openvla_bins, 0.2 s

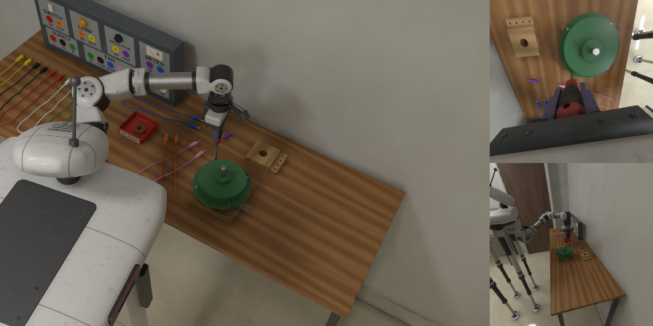R -82 -91 1797, -8 62 78, -35 71 -61, 33. Base. Camera 1569, 8 -62 -78

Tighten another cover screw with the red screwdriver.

128 130 131 126 143 147 3 128 128 128
